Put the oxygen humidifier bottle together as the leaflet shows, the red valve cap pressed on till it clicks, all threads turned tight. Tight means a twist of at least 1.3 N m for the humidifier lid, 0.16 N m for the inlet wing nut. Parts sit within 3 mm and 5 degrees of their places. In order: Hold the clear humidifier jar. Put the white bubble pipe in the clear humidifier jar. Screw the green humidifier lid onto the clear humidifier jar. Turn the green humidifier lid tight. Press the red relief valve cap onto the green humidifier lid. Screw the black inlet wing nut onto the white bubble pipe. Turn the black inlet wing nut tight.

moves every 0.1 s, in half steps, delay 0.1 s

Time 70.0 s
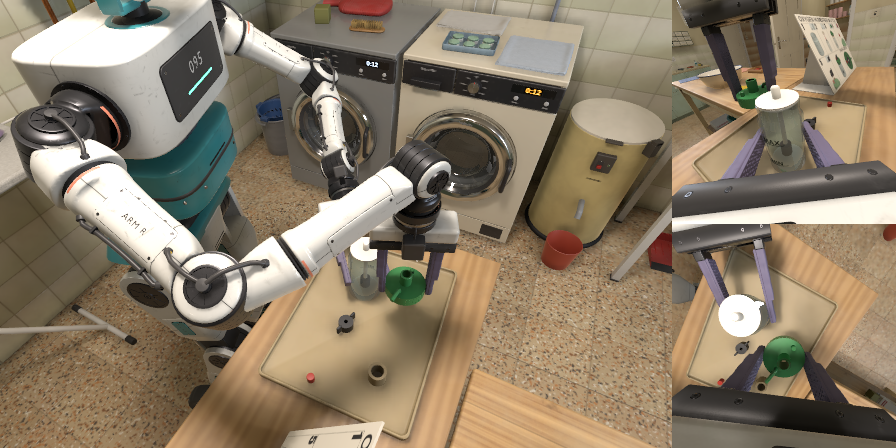C546 R522648354500600500598499482070e458597317 L506661366522534409403500477067e479623500

R467430533500582500500e501424486
R458450544500576500500e497436488
R452482551502566501500e496462492
R451510550502556501500e497490495
R461522540502540501500
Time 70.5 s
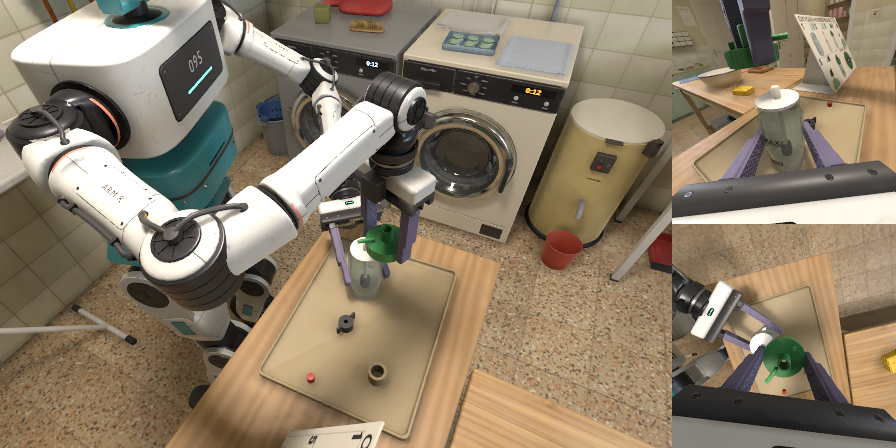C546 R512631364501600499561499420070e458579314 L506661366522534409403500477067e479622500

R473522527502524501500
R488514516502512501500
hold
hold
R500500500
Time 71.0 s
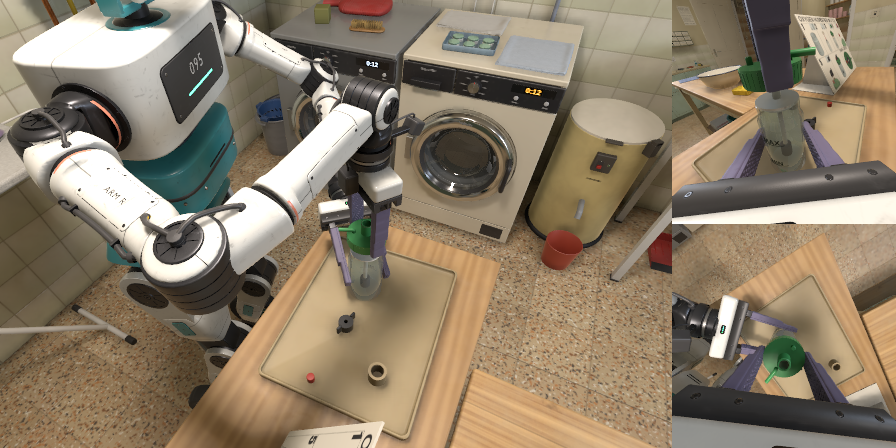C546 R506636371500600500542500409070e458580314 L506661366522534409403500477067e479623500

hold
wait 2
R500518500500502500500
R499534502500504500500
R499534502
R499524502
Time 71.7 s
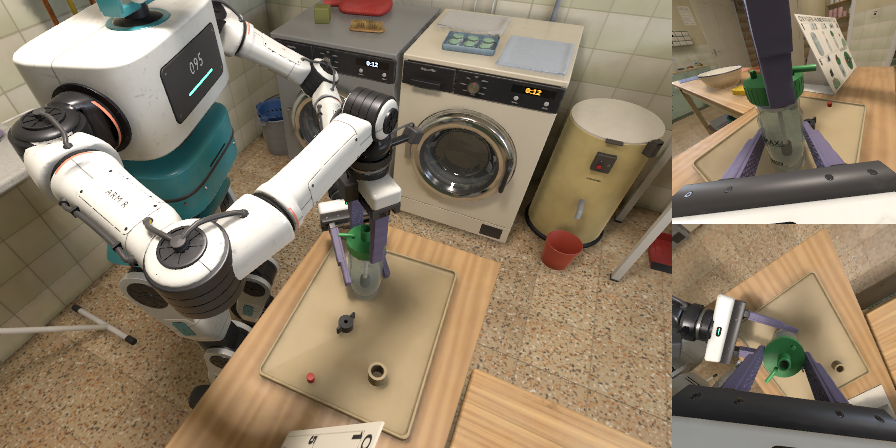C546 R505640371500600500540500409070e458582313 L506661366522534409403500477067e479623500

R500518500
R500516500
hold
hold
R500508500500526500500
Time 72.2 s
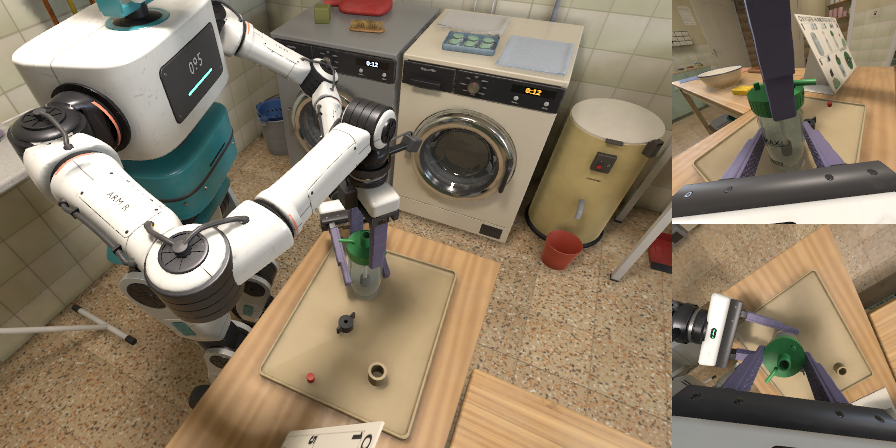C546 R505643371500600500540500409070e458584313 L506661366522534409403500477067e479623500

R500508500500554500500
R500508500500578500500
R500508500500596500500
R499508502500602500500
R499506502500604500500
